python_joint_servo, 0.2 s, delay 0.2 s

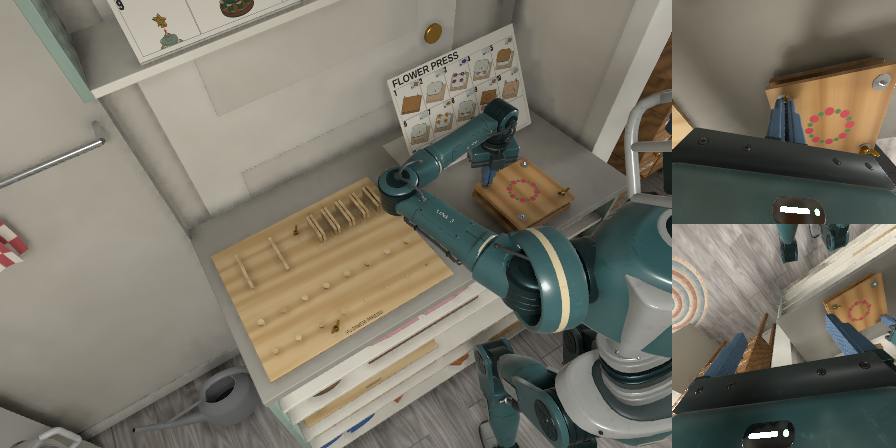R joints 156 51 -111 117 -41 102 -117, 286 -205 322, 0 0 -100, 0 100 0, 110. L joints 89 36 -85 102 -90 95 62, 451 128 79, -1 0 -100, -8 -100 0, 2. Torso joints 341. Base. Camera -301 538 980, 62 0 -79, -15 -98 -12
right.servo_j([2.716, 0.891, -1.938, 2.034, -0.711, 1.775, -2.041])
right.gripper.move(0.110)
left.servo_j([1.549, 0.624, -1.478, 1.778, -1.564, 1.655, 1.077])
left.gripper.move(0.002)
torso.move(0.341)
base.move(0.000, 0.000, 0.000)

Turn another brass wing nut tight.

right.servo_j([2.715, 0.893, -1.939, 2.035, -0.713, 1.775, -2.043])
left.servo_j([1.557, 0.621, -1.493, 1.774, -1.562, 1.640, 0.111])
left.gripper.move(0.001)
